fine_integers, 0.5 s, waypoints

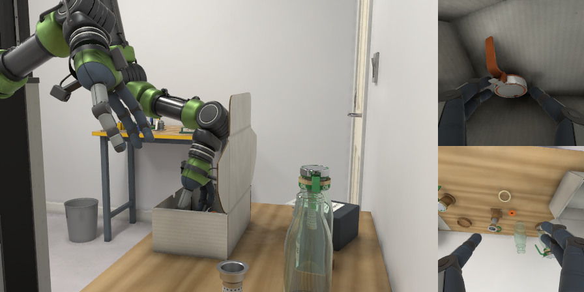R 436 -319 269, 45 0 -89, -16 98 -8, 99, tips 0 -59 145, 12 58 147, -12 58 147. L 422 36 34, -13 22 -97, -28 -94 -18, 62, tips 0 40 145, 12 -39 146, -12 -39 146. Base. Camera 736 -912 362, -26 95 -16, 97 26 0
43648,-31850,26910,-2352,26652,-542,9913,0,-5864,14545,1151,5759,14668,-1152,5760,14668,42170,3638,3419,-29039,3948,2306,6239,0,4048,14484,1152,-3880,14636,-1151,-3922,14636,0,0,0

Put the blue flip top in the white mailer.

43634,-31849,26915,-2353,26656,-548,9939,0,-5888,14541,1152,5768,14660,-1151,5768,14660,42647,5254,16972,-28308,8504,-2428,6322,0,4077,14485,1152,-3911,14636,-1152,-3952,14636,14,-14,-4
